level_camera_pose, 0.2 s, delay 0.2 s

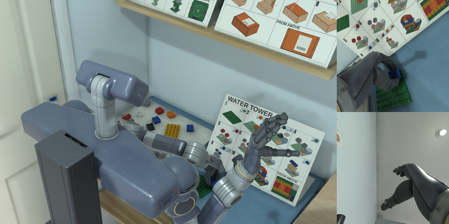R 318 700 882, 91 -41 -8, -40 -90 16, 96, tips 15 -12 123, 21 106 124, 4 106 125, -13 107 122, -28 104 102. L 179 1191 1224, 0 100 1, -64 0 -77, 25, tips 15 -26 124, 24 -65 125, 7 -67 125, -10 -43 56, -22 -42 51. Base. Camera 1229, 0 58 82, 100 -1 0
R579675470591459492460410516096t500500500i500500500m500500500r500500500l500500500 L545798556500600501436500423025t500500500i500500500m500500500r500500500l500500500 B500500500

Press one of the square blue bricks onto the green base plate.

R579675470591458492460410516096 L545798556500600501436500424011t504464485i497519493m498517493
